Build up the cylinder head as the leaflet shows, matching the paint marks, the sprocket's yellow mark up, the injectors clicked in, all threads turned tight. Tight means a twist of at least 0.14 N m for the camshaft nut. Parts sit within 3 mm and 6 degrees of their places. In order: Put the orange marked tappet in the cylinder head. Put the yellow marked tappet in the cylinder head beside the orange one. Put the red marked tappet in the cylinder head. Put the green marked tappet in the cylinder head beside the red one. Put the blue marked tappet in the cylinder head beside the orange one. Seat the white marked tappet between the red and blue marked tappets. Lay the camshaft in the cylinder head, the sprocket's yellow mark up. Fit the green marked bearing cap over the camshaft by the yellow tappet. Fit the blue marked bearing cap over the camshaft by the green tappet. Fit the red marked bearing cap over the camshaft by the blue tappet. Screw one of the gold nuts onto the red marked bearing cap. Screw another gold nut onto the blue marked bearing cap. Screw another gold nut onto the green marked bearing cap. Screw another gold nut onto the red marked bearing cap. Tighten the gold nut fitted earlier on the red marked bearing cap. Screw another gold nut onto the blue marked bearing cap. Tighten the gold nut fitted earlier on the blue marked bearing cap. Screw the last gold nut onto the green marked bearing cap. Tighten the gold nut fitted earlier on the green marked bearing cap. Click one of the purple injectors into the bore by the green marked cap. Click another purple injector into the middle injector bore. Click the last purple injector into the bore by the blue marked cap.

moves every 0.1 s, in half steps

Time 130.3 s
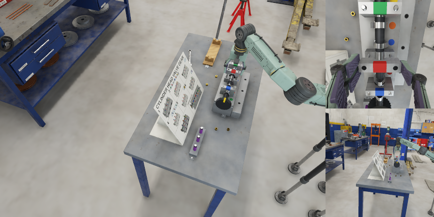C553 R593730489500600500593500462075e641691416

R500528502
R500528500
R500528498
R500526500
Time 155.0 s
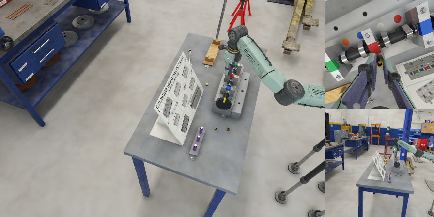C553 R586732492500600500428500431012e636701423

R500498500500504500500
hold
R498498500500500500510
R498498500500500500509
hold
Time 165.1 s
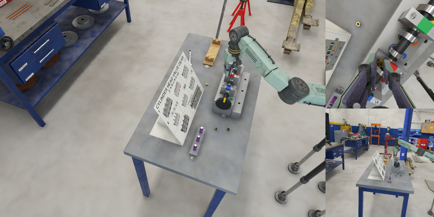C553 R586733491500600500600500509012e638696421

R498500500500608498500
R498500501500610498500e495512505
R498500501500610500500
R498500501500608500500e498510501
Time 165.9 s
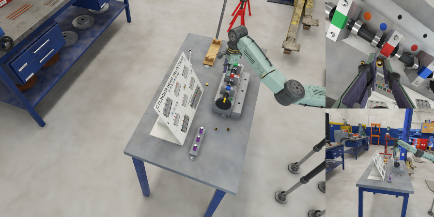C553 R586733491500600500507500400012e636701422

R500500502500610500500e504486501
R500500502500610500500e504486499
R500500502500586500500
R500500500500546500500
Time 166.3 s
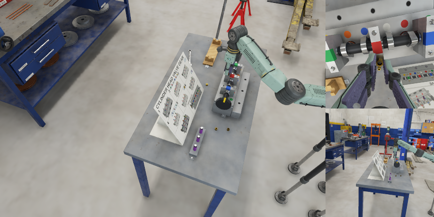C553 R586733492500600500446500416014e637699423

hold
hold
R500500498500500500510
R500500498500500500508
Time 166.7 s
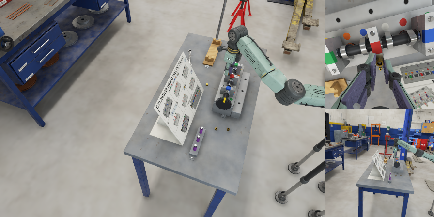C553 R586733492500600500442500419016e636700422

hold
hold
hold
hold
R500486502
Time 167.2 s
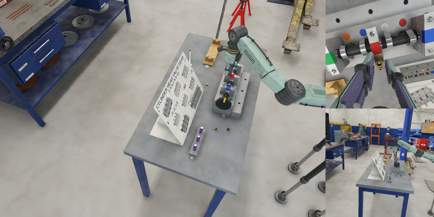C553 R586732491500600500442500419022e636700422

R500470500500498500506
R501462488500480500500
R498466473500458500500e511474488
R497476454500430500500e513476470
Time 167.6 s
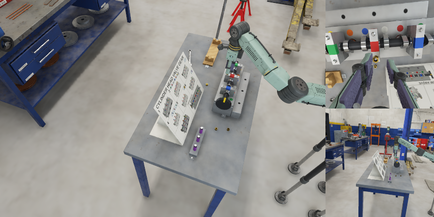C553 R585725488500600500460500408028e638696422

R497486442500406500500e514482456
R497494436500394500500e516486448
R497498434500392500500e517486446
R497500434500392500500e518488449
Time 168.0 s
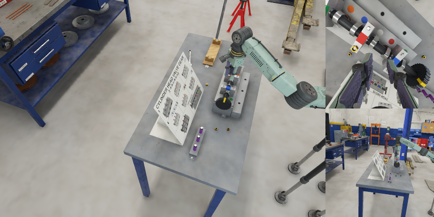C553 R585724476500600500526500403028e641693412

R497500434500392498500e522488452
R498502432500390498500e523486454
R497500434500390500500e525484455
R497500436500392500500e527484457
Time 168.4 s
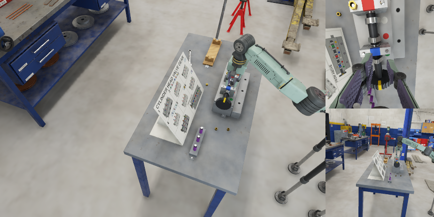C553 R585724460500600500592501461028e647690401

R497500434500390500500e528482461
R495500433500392500500e529482464
R497500434500392500500e529482466
R497502436500392500500e518500465
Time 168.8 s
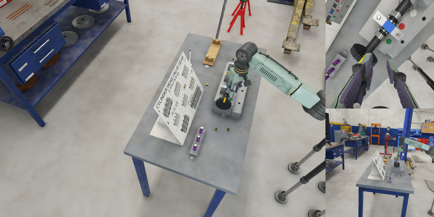C553 R584724447499600500596500529028e653686393

R497502434500390500500e515512464
R497502434500390498500e512518466
R497504434500390500500
R496518437500398500500e512522466
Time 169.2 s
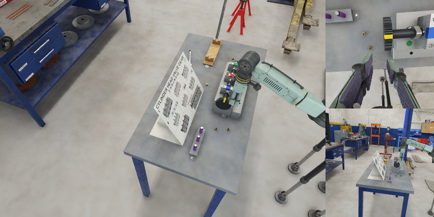C553 R583725431499600500536500593028e656688385

R497538442500406500500
R497572452500422500500
R498598467500442500500
R498614481500468500500e505546468
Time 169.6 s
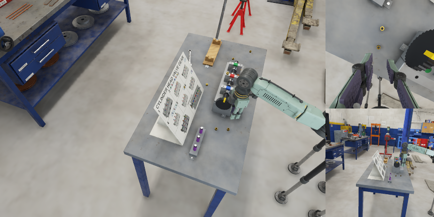C553 R583742422500600500485500599028e659696377

R500616492500488500500e502546476
R502594500
R500564500500500500500
R500530500
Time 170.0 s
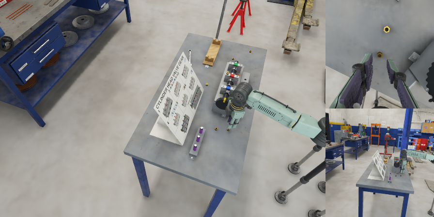C553 R583760422500600500482500598028e659705373

R500510500
hold
hold
R500514500
R502530500500498500500
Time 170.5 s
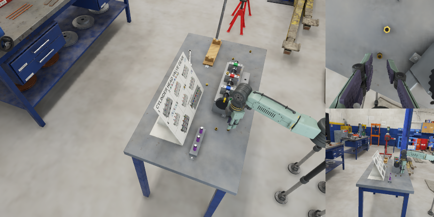C553 R583760422500600500482500598028e659706373

R502542499
R500540500e501512496
R500536500
R500530500500500500479
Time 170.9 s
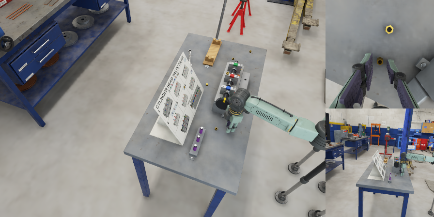C553 R583769422500600500482500598028e659710372

R500518500
R500508500
R500502500
hold
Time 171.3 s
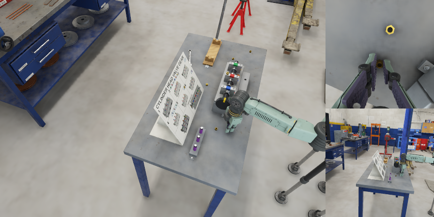C553 R583772422500600500482500598012e659711372

hold
R500476500
R500450498
R500428500
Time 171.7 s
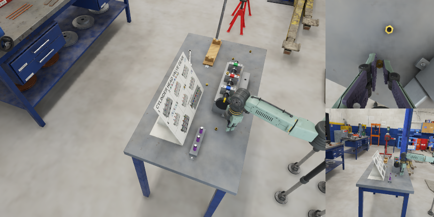C553 R583767422500600500482500598011e659709372

R500418500e504456511
R500414502e503452515
R500408502e502454517
R501402506500496500500e499454522
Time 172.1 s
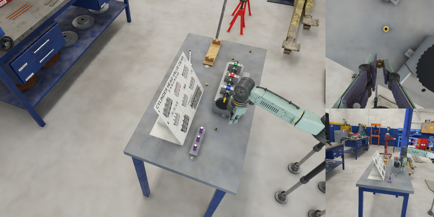C553 R583748422500600500482500598011e660700375

R499392512498486500500e497448532
R498398526500470500500e490448541
R496416544500456500500e481466545
R492450558500440500500e470486546
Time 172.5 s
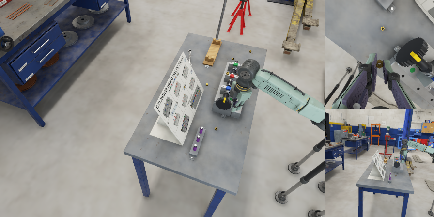C553 R583727427500600500462500593011e658690383

R490474568500428500500
R490492569500424500500
R490498569500424500500
R490500569500426500500e483484547
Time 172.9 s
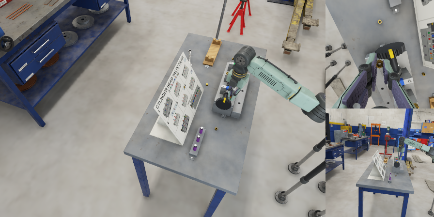C553 R581724442500600500420501560011e652688393

R491502572500426500500e487482548
R492500570501424502500e485484548
R492502568501424502500e485490548
R490506569502426500500e484492552
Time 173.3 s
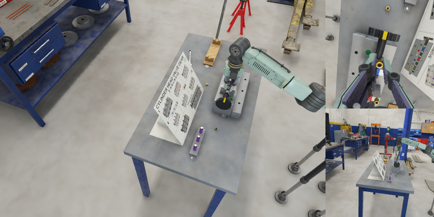C553 R579724457500600500400500508011e648685404

R491510564500432500500
R495518548500446500500
R495524528500468502500
R497518514500484502500
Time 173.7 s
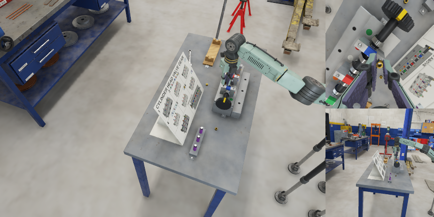C553 R577728467500600500405500469011e645685412

hold
hold
hold
R500504500
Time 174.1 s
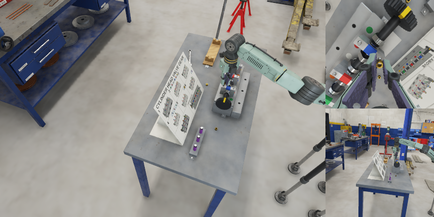C553 R577729468500600500406500467011e645685412

R500510500502500499500
R500516500
R500516500
R500510500
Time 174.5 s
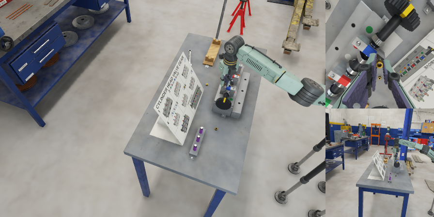C553 R577731468500600501406501467011e645687411

hold
hold
R500502500500548500500e498504500
R500502500500596500500
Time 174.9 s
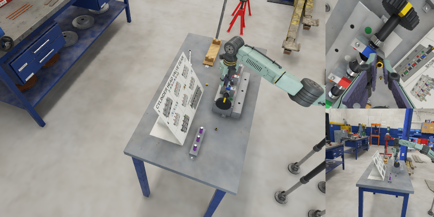C553 R577731468500600501402500479011e644687411

R500502500500616500500
R500502500500616500500e492516498
R500502500500616500500
R500502500500616500500e494514499
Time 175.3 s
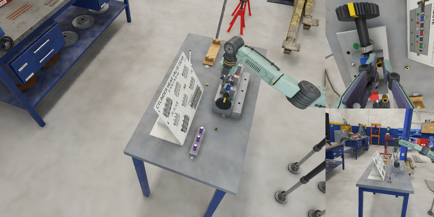C553 R577731468501600500420500560011e643691410

R500502500500618500500
R500502500500616500500e494514499
R500502500500618500500
R500502500500614500500e494514499
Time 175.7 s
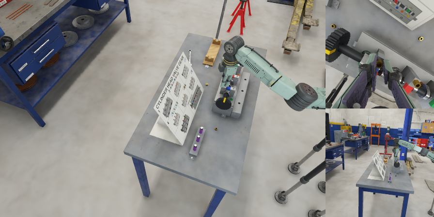C553 R577732468500600500494500600011e641694410

R500502500500614500500
R500502500500616500500e497512497
R500502500500616500500
R500502500500616500500e496512499
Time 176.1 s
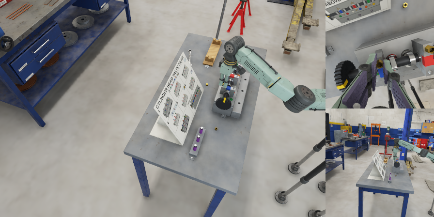C553 R577732468500600500572500570011e640697410

R500502500500614500500
R500502500500614500500e496510499
R500502500500616500500
R500502500500616500500e498508500
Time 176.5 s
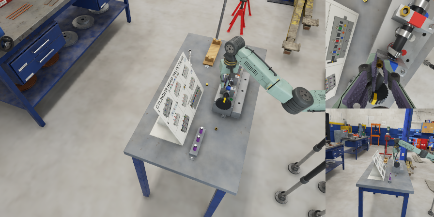C553 R577732468499600500600501491011e639699409

R500502500500614500500
R500502500500618500500e500500498
R500502500498616500500e504488499
R500502500500618500500e502492499
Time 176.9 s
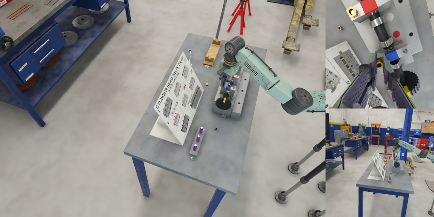C553 R577732468499600500559501419011e640699409

R500502500500616500500
R500502500498618500500e498506501
R500502500498616500500
R500502500500606500500
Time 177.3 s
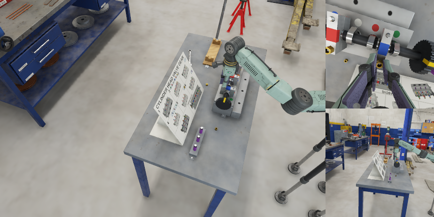C553 R577732468499600500478500402011e639700409

R500502500500570500500e498506500
R500502500500524500500
hold
hold
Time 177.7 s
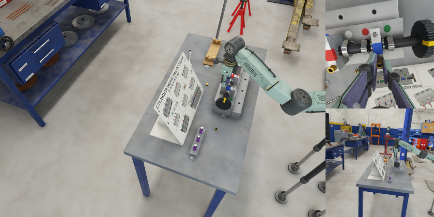C553 R577732468500600501449500414011e639701409

R500502500498500500510
hold
hold
hold
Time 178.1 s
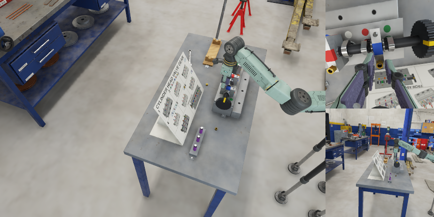C553 R577732468500600500449500414021e639701410

R500498500502492500500
R498498500502452500500
R494498499500408500500e501490504
R496498499500388500500
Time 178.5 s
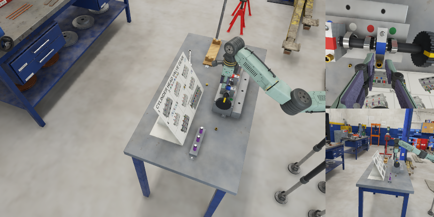C553 R576732468500600500482500402021e639701410

R500498500500386500500e504488499
R502500499500384500500
R500500498500384500500e507486497
R502500499500384500500
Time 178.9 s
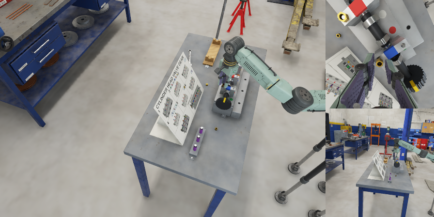C553 R576732468500600500561500421021e640698410

R502500499500382500500e507488496
R502500500502382500500
R502500500500382500500e507486497
R504500501500384500500
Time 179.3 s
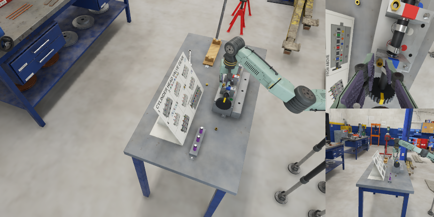C553 R577732467500600500599500485021e641696409

R504498501500384500500e506484499
R502500500500384500500
R500500502500386500500e508484502
R501500502502386500500
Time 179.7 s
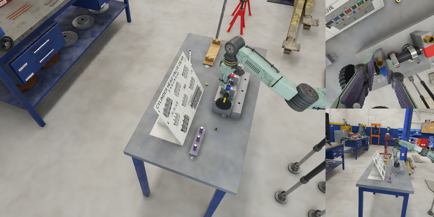C553 R577732468500600499576500565021e642693409

R501500502500384500500e510482502
R501500502500382500500
R499500504500386500500e507484506
R497500503500386500500
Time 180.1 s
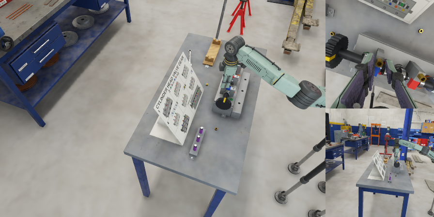C553 R577732468500600500490500599021e644689410

R498498501500384500500e501498502
R498500501500382500500
R498500501500386500500
R498500501500382502500e500500500
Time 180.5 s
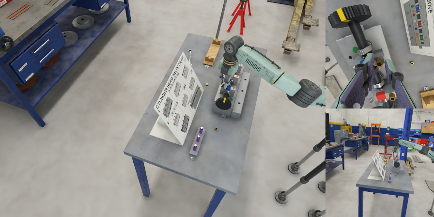C553 R577732469501600500418501557021e644688411

R498500501500390502486
R498502500500422500500
R500500500502462500500
R500500500502486500500
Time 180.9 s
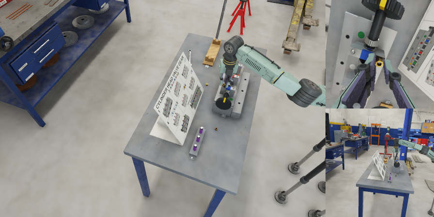C553 R577732469501600500400501502013e644688411

R498498500500504500500
R500500500500546500500
R500500500500586500500
R500500500500608500500e494514499
